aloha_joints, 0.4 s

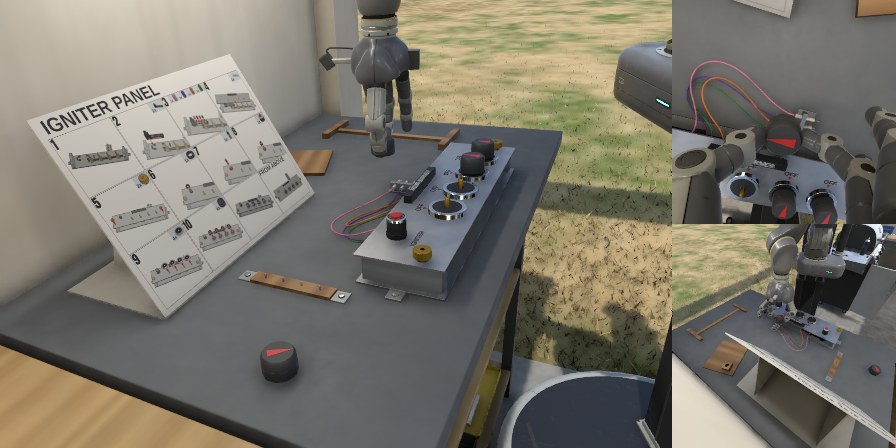R joints -13 32 -34 116 15 46 51, 521 -130 117, 1 -1 -100, -20 -98 0, 34, tips 0 -30 175, 30 95 176, 0 27 177, -30 95 176. Torso joints 827. Base. Camera 538 795 428, 8 -89 -46, -100 -5 -8
[-0.226, 0.555, -0.591, 2.032, 0.270, 0.795, 0.895, 0.22, 0.000, -0.030, 0.175, 0.030, 0.095, 0.176, 0.000, 0.027, 0.177, -0.030, 0.095, 0.176, 0.827, 0.000, 0.000, 0.000]

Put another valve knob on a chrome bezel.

[-0.553, 0.504, -0.853, 2.249, 0.443, 0.753, 1.650, 0.13, 0.000, -0.003, 0.165, 0.030, 0.094, 0.177, 0.000, -0.014, 0.158, -0.030, 0.095, 0.176, 0.827, 0.000, 0.000, 0.000]
